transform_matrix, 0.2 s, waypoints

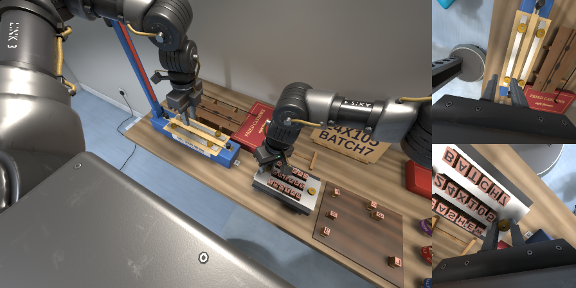R 472 45 75, 0 0 -100, -78 63 0, 24. L 431 330 208, 0 0 -100, 100 -1 0, 27. Base. Camera 114 38 626, 52 31 -80, 51 -86 0
right matrix: -0.629 -0.778 0.001 0.472 -0.778 0.629 -0.004 0.045 0.003 -0.003 -1.000 0.075; gripper: 0.024
left matrix: 0.013 1.000 0.001 0.431 1.000 -0.013 0.000 0.330 0.000 0.001 -1.000 0.208; gripper: 0.027
base: 0.000 0.000 0.000

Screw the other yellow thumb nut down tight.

right matrix: -0.625 -0.781 0.001 0.472 -0.781 0.625 -0.004 0.045 0.003 -0.003 -1.000 0.075; gripper: 0.039
left matrix: 0.013 1.000 0.001 0.431 1.000 -0.013 0.000 0.330 0.000 0.001 -1.000 0.209
